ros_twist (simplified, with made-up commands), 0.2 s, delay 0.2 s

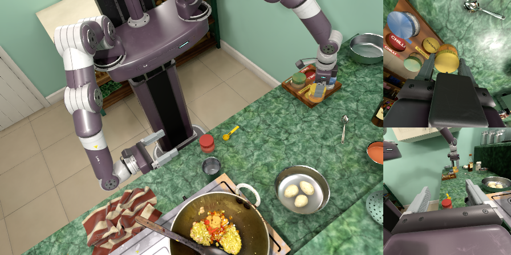R 400 -185 237, 3 100 -1, 100 -3 0, 86. L 499 443 129, 0 0 -100, 64 -77 0, 57. Base. Camera 974 -307 1050, -56 22 -80, 55 82 -16

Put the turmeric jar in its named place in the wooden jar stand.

right_twist: {linear: {x: 0.000, y: 0.000, z: 0.000}, angular: {x: 0.00, y: 0.00, z: 0.00}}
right_gripper: {position: 0.086}
left_twist: {linear: {x: -0.110, y: 0.100, z: -0.081}, angular: {x: 0.00, y: 0.00, z: 0.02}}
left_gripper: {position: 0.047}
cmd_vel: {linear: {x: 0.000, y: 0.000}, angular: {z: 0.00}}
